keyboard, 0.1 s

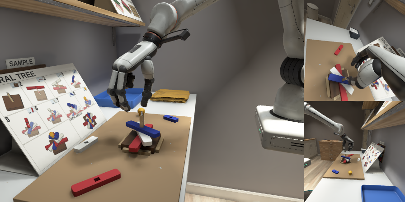R -54 184 617, 1 100 0, -84 1 -54, 45, tips 21 33 177, 34 99 178, 9 100 178, -14 57 94, -30 56 85. Base. Camera 354, 0 28 96, 100 0 0

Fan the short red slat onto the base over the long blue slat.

> a4 s10 e4
